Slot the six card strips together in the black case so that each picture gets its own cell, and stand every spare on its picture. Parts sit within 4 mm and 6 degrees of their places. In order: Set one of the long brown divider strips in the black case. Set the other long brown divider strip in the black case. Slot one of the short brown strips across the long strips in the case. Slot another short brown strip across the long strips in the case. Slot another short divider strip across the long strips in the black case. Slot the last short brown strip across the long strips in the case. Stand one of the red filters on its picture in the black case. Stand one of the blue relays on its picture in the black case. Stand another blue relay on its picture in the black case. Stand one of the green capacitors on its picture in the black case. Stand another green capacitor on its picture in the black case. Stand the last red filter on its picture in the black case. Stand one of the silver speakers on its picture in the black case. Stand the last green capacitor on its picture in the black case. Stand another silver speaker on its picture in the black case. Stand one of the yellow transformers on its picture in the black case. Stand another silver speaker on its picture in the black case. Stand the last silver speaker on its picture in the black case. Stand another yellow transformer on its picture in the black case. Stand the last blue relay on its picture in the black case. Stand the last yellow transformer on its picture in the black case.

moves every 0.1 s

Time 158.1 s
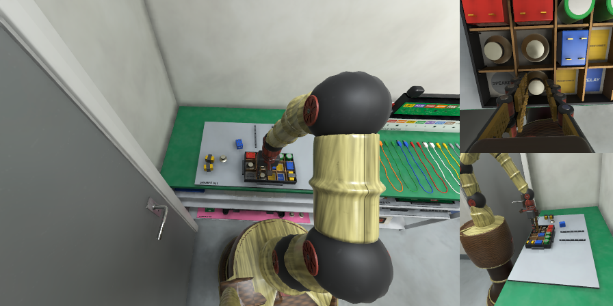C557 R544706347500600499600500495028e546546295

hold
hold
hold
hold
R501495499
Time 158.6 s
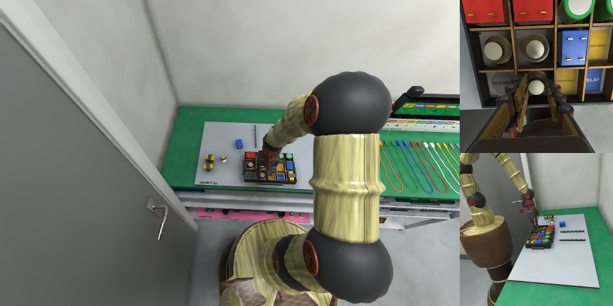C557 R544706347500600499600500495028e546546295

R501490499
R500481500
R499473500500500500514
R492470504
R482474509
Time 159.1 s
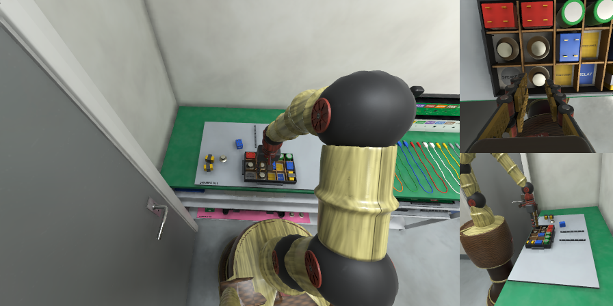C557 R542695349500600499600500495028e545541288

R466483519
R453493525
R446500530
R444503531
R443506530501501501500
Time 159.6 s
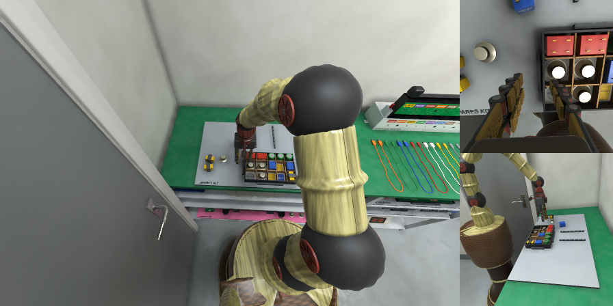C557 R516694363501600499600499495042e535544295

R444507529
R450508526501500501500
R458507523
R473505515
R487502507
